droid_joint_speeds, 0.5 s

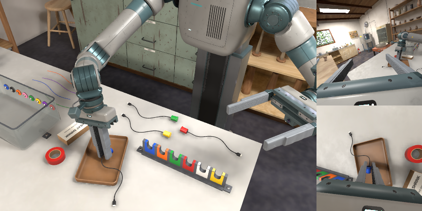R joints 59 13 -49 84 -124 98 43, 699 -19 32, 13 26 -96, 17 -96 -23, 18. L joints -1 49 24 134 -104 46 -12, 563 352 280, 85 -52 -7, -53 -84 -11, 128. Torso joints 692. Camera 1048 439 723, -61 -44 -66, -59 81 1

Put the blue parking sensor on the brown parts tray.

[-0.01, 0.00, -0.01, -0.01, -0.01, -0.01, 0.00, 0.93, 0.00, 0.00, 0.00, 0.00, 0.00, 0.00, 0.00, 0.00, 0.000]
